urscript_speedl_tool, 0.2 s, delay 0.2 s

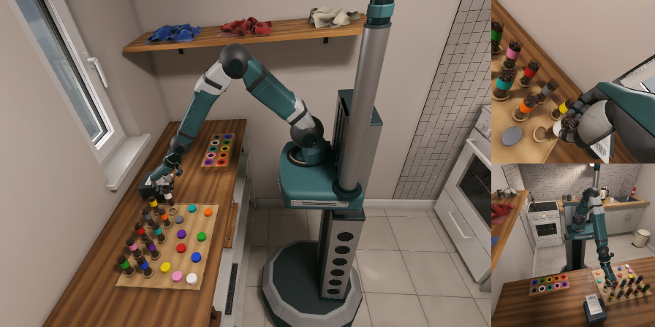R -399 735 783, 0 100 0, -100 0 -1, 21, tips 16 28 124, 21 65 125, 4 64 125. Base. Camera 870, -6 62 78, 100 10 0

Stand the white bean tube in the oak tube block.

speedl(in_tool([-0.228, -0.060, -0.034, -0.01, 0.00, 0.43]), a=5)
rq_move(238)
set_thumb([0.000, 0.000, 0.000])
set_index([0.000, 0.000, 0.000])
set_middle([0.000, 0.000, 0.000])
set_base([0.000, 0.000, 0.00])
